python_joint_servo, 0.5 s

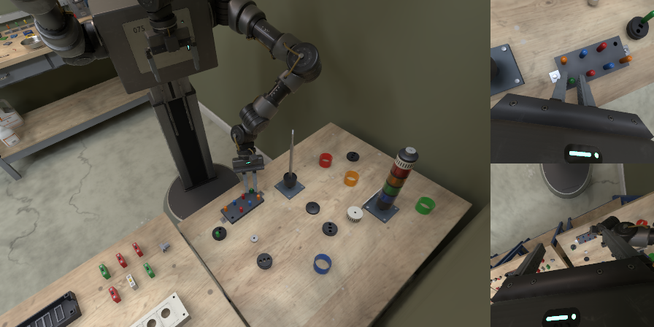R joints 133 5 -86 122 -69 39 -143, 317 -11 458, 0 0 -100, 0 100 0, 110. L joints 77 20 -124 105 -32 -49 -42, 513 104 36, 51 -18 -84, -34 -94 0, 20. Torso joints 786. Base. Camera 1101 -134 862, -63 24 -73, 44 90 -8
right.servo_j([2.319, 0.079, -1.504, 2.138, -1.205, 0.678, -2.497])
right.gripper.move(0.110)
left.servo_j([1.344, 0.353, -2.166, 1.836, -0.563, -0.855, -0.726])
left.gripper.move(0.020)
torso.move(0.786)
base.move(0.000, 0.000, 0.000)

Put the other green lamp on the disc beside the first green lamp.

left.servo_j([1.358, 0.356, -2.156, 1.855, -0.593, -0.855, -0.702])
left.gripper.move(0.000)
